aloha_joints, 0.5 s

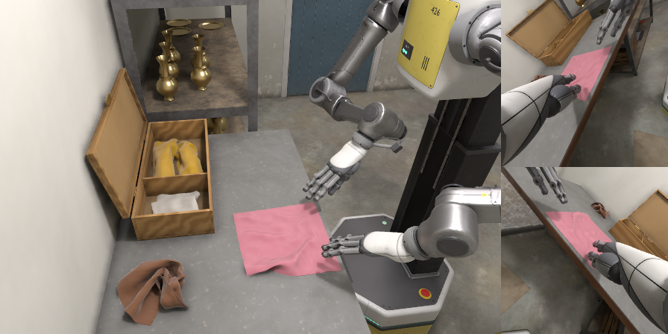R joints 35 4 -89 112 -3 -98 80, 349 169 36, -1 0 -100, 93 37 -1, 38, tips 30 105 101, 29 155 105, 5 162 114, -19 156 105. L joints -29 79 -10 127 64 -29 -9, 371 455 46, 1 1 -100, -79 62 0, 40, tips 30 -105 101, 29 -156 104, 4 -165 111, -19 -157 105. Torso joints 788. Base. Camera 710 924 742, -9 -78 -61, -99 12 0
[-0.506, 1.385, -0.182, 2.209, 1.116, -0.498, -0.160, 0.38, 0.030, -0.105, 0.101, 0.029, -0.156, 0.104, 0.004, -0.165, 0.111, -0.019, -0.157, 0.105, 0.604, 0.066, -1.553, 1.948, -0.051, -1.715, 1.402, 0.36, 0.030, 0.105, 0.101, 0.029, 0.155, 0.105, 0.005, 0.162, 0.114, -0.019, 0.156, 0.105, 0.788, 0.000, 0.000, 0.000]

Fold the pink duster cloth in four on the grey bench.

[-0.587, 1.012, -0.022, 2.300, 0.726, -0.559, 0.101, 0.38, 0.031, -0.105, 0.101, 0.029, -0.157, 0.103, 0.004, -0.165, 0.110, -0.019, -0.157, 0.105, 0.643, 0.063, -1.598, 1.920, -0.263, -1.694, 1.462, 0.38, 0.030, 0.105, 0.101, 0.029, 0.155, 0.105, 0.005, 0.165, 0.111, -0.019, 0.156, 0.105, 0.788, 0.000, 0.000, 0.000]
